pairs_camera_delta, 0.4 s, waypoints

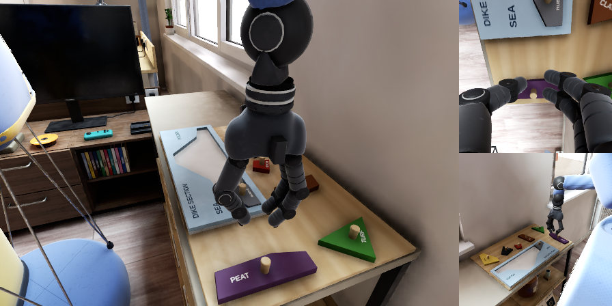R 47 94 405, -1 86 51, 97 -11 21, 24, tips 0 -24 176, 15 22 178, -15 22 178. Camera 388, 1 -86 -50

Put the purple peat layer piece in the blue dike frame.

position x=+7 y=+38 z=-36 rotation rx=-0.4 ry=+5.7 rz=+2.8 grip=-1 thumb thumb_x=+0 thumb_y=+0 thumb_z=+0 index index_x=+0 index_y=+0 index_z=+0 middle middle_x=+0 middle_y=+0 middle_z=+0
